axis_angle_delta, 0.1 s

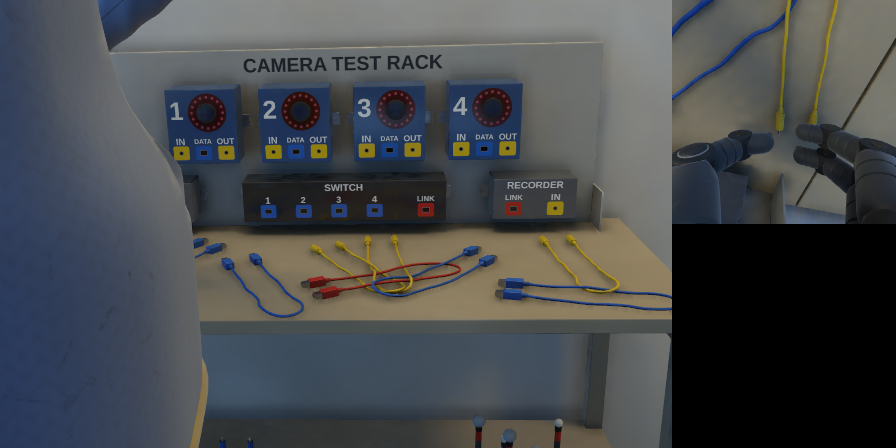R 938 87 849, 10 8 -99, -18 98 6, 23, tips 0 -23 158, 15 22 160, -15 22 160. Camera -501 -284 1294, 95 -5 -30, -6 -100 -3

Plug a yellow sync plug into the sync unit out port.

position: 0.1 0.0 -0.4; rotation: 0.19 -0.98 -0.02 0.5; gripper: 2.3; thumb: 0.0 0.0 0.0; index: 0.0 0.0 0.0; middle: 0.0 0.0 0.0
